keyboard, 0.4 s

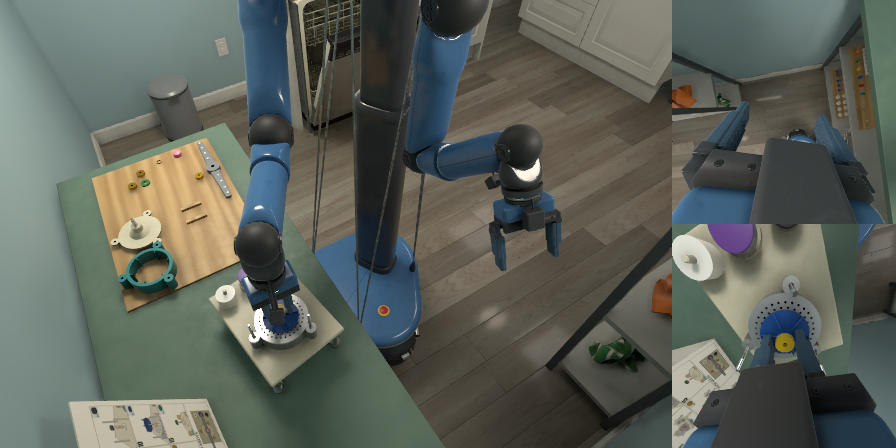R -148 781 414, 0 100 0, 89 0 45, 32. L 344 693 474, 21 88 -42, -97 15 -19, 94. Base. Camera 930, -3 78 63, 100 4 0

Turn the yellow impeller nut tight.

R> e3
